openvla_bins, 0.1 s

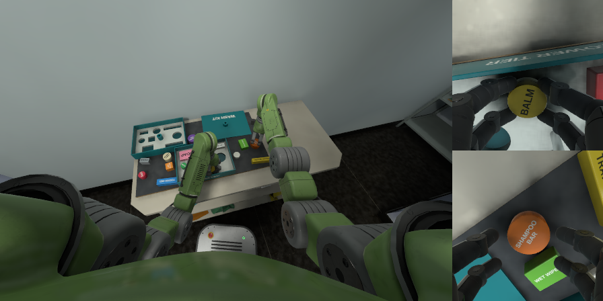R 179 -73 869, 0 52 85, -32 81 -50, 59, tips 18 -38 147, 18 38 146, -18 38 146, -18 -38 146. L -81 98 807, 0 51 86, -100 6 -3, 20, tips 19 17 146, 18 -19 146, -18 -19 146, -18 18 146. Base. Camera 788, 0 -52 -85

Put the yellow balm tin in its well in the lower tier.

128 130 131 128 128 128 121 128 128 128 128 128 128 128 128 128 128 128 128 128 128 128 128 128 128 12 128 132 129 128 123 130 128 123 130 128 133 130 128 128 128
